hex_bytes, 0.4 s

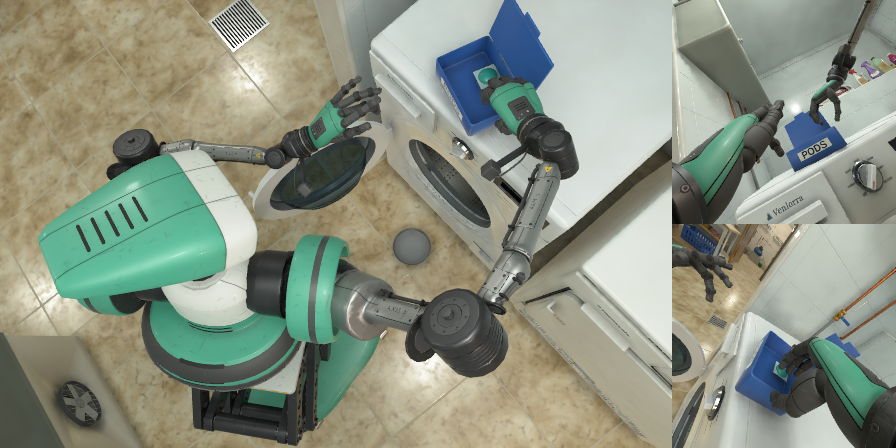R 167 964 431, -8 94 32, -37 -32 87, 36, tips 15 21 124, 21 72 125, 4 72 125, -12 73 122, -27 75 109. L -69 1014 451, 90 35 28, -32 94 -15, 0, tips 55 -104 74, 27 -145 96, 4 -60 126, -13 -111 121, -40 -123 85. Camera 1904, -14 97 22, 99 15 0

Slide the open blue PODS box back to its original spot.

82076799980A8027FFA18800800800800800800800800800800800800800800800801800800800800800FFF800800800800800800800800800800800800800800800
